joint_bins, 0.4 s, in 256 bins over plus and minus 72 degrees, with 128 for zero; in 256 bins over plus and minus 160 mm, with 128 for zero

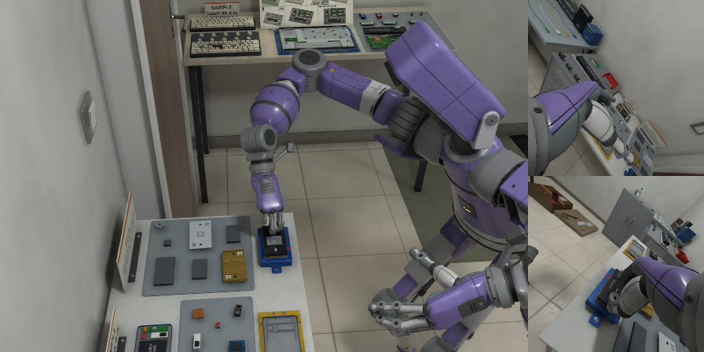R joints 153 71 -126 109 -58 50 134, 474 -238 50, 0 0 -100, 36 93 0, 16, tips 15 30 124, 24 60 125, 6 61 125, -11 43 55. L joints 92 50 -3 104 84 -89 88, 547 232 342, 18 -93 -31, -91 -28 31, 96, tips 15 12 123, 21 -106 124, 4 -106 125, -13 -107 122. Torso joints 311. Base. Camera 1032 613 1029, -41 -66 -63, -85 53 -1

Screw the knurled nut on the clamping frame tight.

111 121 146 114 140 148 94 54 128 116 131 129 135 130 128 135 130 128 128 128 127 128 128 128 128 128 128 255 128 128 128 128 128 128 128 128 128 128 128 128 129 128 128 128
